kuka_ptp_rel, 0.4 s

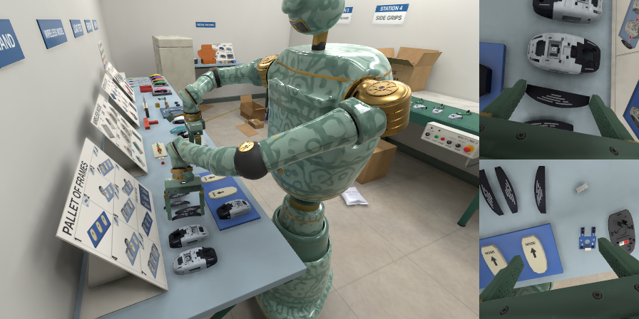R joints 69 65 -75 125 109 -107 92, 379 -284 132, 0 0 -100, 0 -100 0, 110. L joints 73 -11 -92 54 99 -124 11, 486 -6 40, 8 42 -90, 99 -17 1, 93. Torso joints 342. Base. Camera 564 584 583, -35 -79 -51, -92 40 2

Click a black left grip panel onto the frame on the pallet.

R: PTP_REL {A1 0.01, A2 -0.01, A3 -0.01, A4 0.05, A5 0.00, A6 -0.03, A7 0.07}
L: PTP_REL {A1 1.02, A2 0.84, A3 0.30, A4 2.34, A5 2.18, A6 -2.15, A7 2.16}
L: GRIP(91.6)
